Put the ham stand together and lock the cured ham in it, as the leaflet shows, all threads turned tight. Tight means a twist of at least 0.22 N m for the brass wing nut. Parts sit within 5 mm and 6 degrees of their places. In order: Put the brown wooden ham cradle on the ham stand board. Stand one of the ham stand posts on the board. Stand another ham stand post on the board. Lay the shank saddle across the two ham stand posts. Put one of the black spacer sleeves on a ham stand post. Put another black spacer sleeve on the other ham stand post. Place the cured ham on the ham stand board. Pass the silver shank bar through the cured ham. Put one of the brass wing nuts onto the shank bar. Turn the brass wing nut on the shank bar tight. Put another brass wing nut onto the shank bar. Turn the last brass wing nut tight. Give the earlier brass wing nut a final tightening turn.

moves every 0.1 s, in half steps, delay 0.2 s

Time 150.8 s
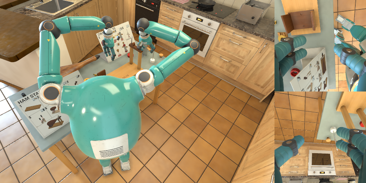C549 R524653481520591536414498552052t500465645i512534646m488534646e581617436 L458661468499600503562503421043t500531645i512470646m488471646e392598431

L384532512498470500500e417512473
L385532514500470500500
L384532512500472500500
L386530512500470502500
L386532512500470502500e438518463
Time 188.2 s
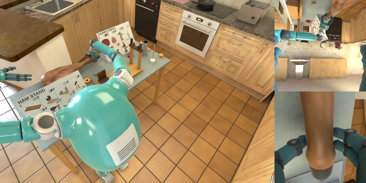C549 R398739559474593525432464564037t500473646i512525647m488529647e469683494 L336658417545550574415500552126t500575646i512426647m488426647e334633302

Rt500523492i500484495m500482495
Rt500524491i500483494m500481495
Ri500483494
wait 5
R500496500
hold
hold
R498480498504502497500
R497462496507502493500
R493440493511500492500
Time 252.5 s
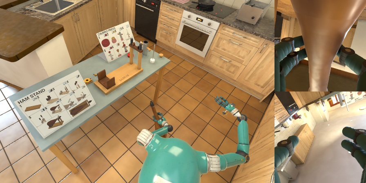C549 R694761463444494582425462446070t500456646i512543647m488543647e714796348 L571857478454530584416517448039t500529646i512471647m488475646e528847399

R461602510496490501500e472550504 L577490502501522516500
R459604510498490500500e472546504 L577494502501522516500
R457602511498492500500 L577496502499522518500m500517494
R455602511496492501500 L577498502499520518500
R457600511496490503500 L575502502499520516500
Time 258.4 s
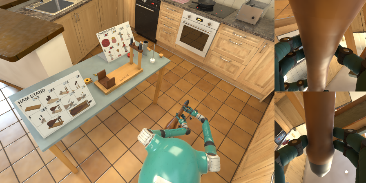C549 R644834491426496567441456433035t500474645i512525647m488527647e675824378 L635856482489519598406465497038t500526645i512468647m488472647e569831408

hold
L498500500t500488497i500514497m500514496
Lt500498500i500502500m500502500
Lt500501500i500499500m500499500
L498498498t500502500i500498500m500498500
Lt500503500i500497500m500497500
Lt500508500i500495500m500495500
Lt500516500i500486499m500486499
Lt500523500i500479499m500479499
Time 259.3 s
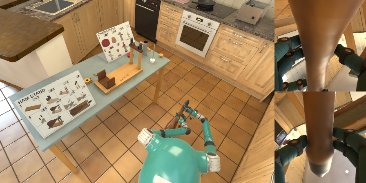C549 R644834491426496568440456433035t500474645i512525646m488527647e675824379 L635856482489519598406465497046t500529645i512464647m488468647e569831408

Lt500525500i500475499m500475499
Lt500528500i500474499m500476500
Li500486500m500485500
Li500492500m500488500
L500500500t500505500
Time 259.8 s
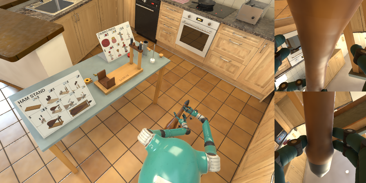C549 R645834491427496568440456433035t500473645i512524646m488526647e675824379 L635856482489519598406465497116t500567646i512431647m488436647e569831408

hold
Lt500501500
hold
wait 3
Le499490520
Le497480535
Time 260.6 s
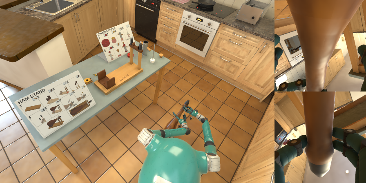C549 R645834491427496568440456433035t500473645i512524646m488526647e675824379 L635856482489519598406465497125t500571646i512429647m488429647e569831408

Le500476536
Le501474534
Le505474532
Le507472531
Le509472529
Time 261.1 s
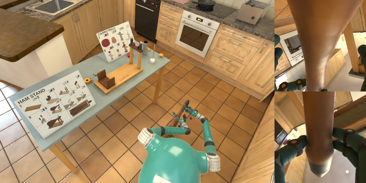C549 R645834491427496568440456433035t500473645i512524646m488526647e675824379 L635856482490518598406465496125t500571646i512429647m488429647e569825417

L500500500498500500500e510470527
Le512470522
hold
hold
hold
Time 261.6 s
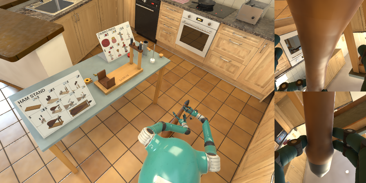C549 R645834491427496568440456433035t500473645i512524646m488526647e675824379 L635856482490519598406465497125t500571646i512429647m488429647e571818423

L499498494
L497500470
L495504442
L490512423498502498500
L481522418493506497500e473524498
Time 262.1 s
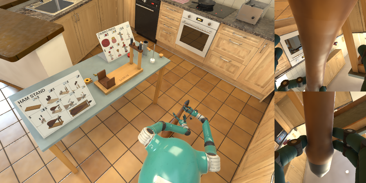C549 R645834491427496568440456433035t500473645i512524646m488526647e675824379 L635857478490519598406465497125t500571646i512429647m488429647e570819423

L463540435490514498500
L448558455487522496500
L440570465485524494500
L440570467483524495500
L440570467483524495500
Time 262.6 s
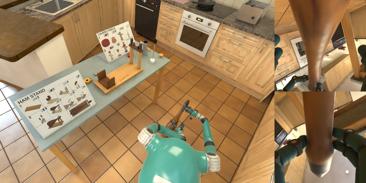C549 R645834491427496568440456433035t500473645i512524646m488526647e675824378 L626868460504528596406469513125t500571646i512429647m488429647e558826424

L438570467483526493500e415508513
L440568467485526492500e421502512
L440570467483524495500e424500508
L440570467483524495500e428498503
L440570469483526495500e430496503
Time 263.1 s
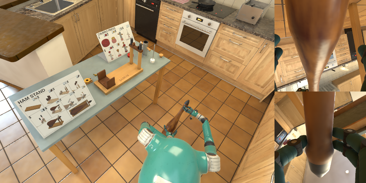C549 R645834491427496568440456433035t500473645i512524646m488526647e675824378 L609890450530543585411480541125t500571646i512429647m488429647e530830427

L440572469483526495500e435494500
L440570469483524495500e443492499
L438570469483524493500e447492496
L443568471483524493500e455494495
L451558473485522496500
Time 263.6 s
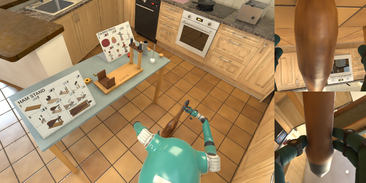C549 R645834491427496568440456433035t500473645i512524646m488526647e675824378 L595907441549552570422491561125t500571646i512429647m488429647e516829427

L462544480490516498500
L478524489494510499500
L493506497
L500500500500500500500
hold
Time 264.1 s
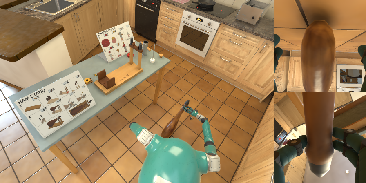C549 R645834491427496568440456433035t500473645i512524646m488526647e675824378 L586920436561556556432500573125t500571646i512429647m488429647e508828425

L504500501
L518510509502494500500
L535522519502490502500
L547534529503490504500
L553540538503490504500e568526483
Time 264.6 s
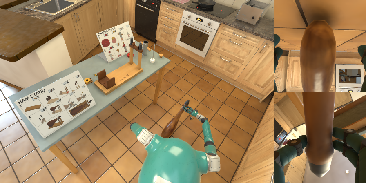C549 R645834491427496568440456433035t500473645i512524646m488526647e675824378 L590922438558556559429499570125t500571646i512429647m488429647e512831423

L546538537
L531530532
L515516520
hold
Rt500525490i500482494m500481494 L500500500
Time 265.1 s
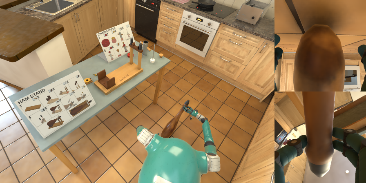C549 R645834491427496568440456433035t500473645i512524646m488526647e675824378 L599931446555556562426497567125t500571646i512429647m488429647e524836420

hold
L500500500
L503504504498500500500
L507508509498502500500
L512510512498504500500
L512512514496504503500
L512510512
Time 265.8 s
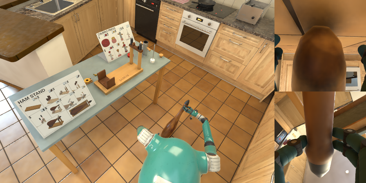C549 R645834491427496568440456433035t500473645i512524646m488526647e675824378 L601932448555557561427498568125t500571646i512429647m488429647e527837419

L510508511498502500500
L505504507
hold
hold
hold
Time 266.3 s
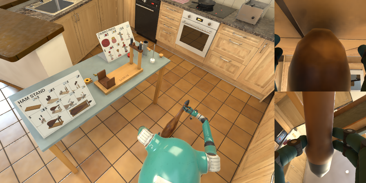C549 R645834491427496568440456433035t500473645i512524646m488526647e675824378 L603934450556559559428499569125t500571646i512429647m488429647e529837419

Lt500496500i500504500m500504500
Lt500495500m500505500
Li500504500
Lt500497500i500504500m500504500
Lt500498500i500504500m500504500
Lt500498500i500504500m500504500
Lt500498500i500503500m500504500
Lt500497500i500503500m500504500
Lt500497500i500503500m500504500
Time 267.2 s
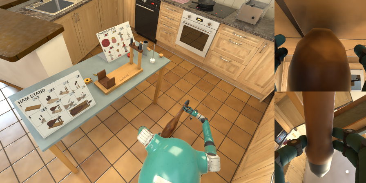C549 R645834491427496568440456433035t500473645i512524646m488526647e675824378 L603934450556559559428499570108t500564646i512438647m488439647e529837419

Lt500497500i500503500m500504500
Lt500497500i500503500m500504500
Lt500497500i500503500m500504500
Lt500497500i500503500m500504500
Lt500497500i500504500m500505500
Lt500497500m500505500
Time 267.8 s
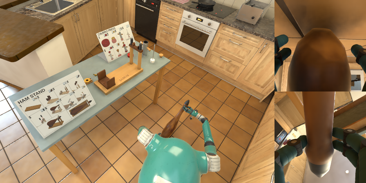C549 R645834491427496568440456433035t500473645i512524646m488526647e675824378 L603934450556559559428499570099t500559646i512442647m488444647e529837419

Lt500497500i500504500m500505500
Lt500497500i500504500m500505500
Lt500497500i500504500m500499500
L500500500t500496500i500504500m500499500
Li500504500
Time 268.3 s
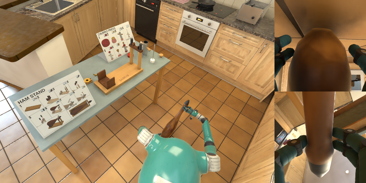C549 R645834491427496568440456433035t500473645i512524646m488526647e675824378 L603934450556559559428499570088t500555646i512448647m488450647e529837419

Lt500496500i500504500
Li500504500
Lt500497500i500504500
Lt500497500i500504500
Li500504500
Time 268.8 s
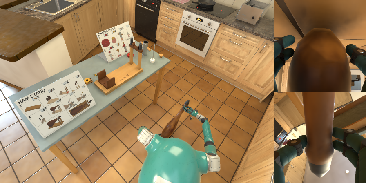C549 R645834491427496568440456433035t500473645i512524646m488526647e675824378 L603934450556559559428499570081t500550646i512453647m488449647e529837419

Lt500502500i500505500
hold
Li500505500
Li500505500
Li500500499
Lt500490499i500506499m500507500
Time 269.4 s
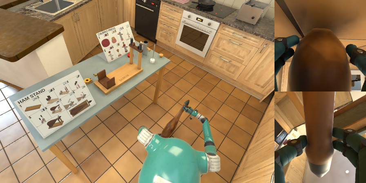C549 R645834491427496568440456433035t500473645i512524646m488526647e675824378 L603934450556559559428499570079t500551646i512460647m488449647e529837419

Lt500479498i500513498m500515500
Lt500473496i500519497m500520499
Li500519497m500520499
Lt500474496i500521496m500522498
Lt500474496
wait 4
L502496500
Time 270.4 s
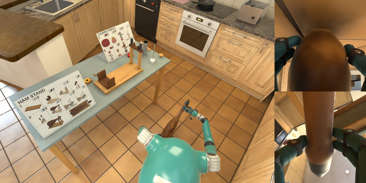C549 R645834491427496568440456433035t500473645i512524646m488526647e675824378 L603934450556559559428499570072t500546645i512462646m488452647e530837419

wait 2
R491492497 L502494500
R489488494502498498500 L502492500502500498500
R489484492504498497500 L502488500
R488480490 L502486500504500497500
R486474490504498499500 L502482500505498495500
R484470490506498497500 L502478500
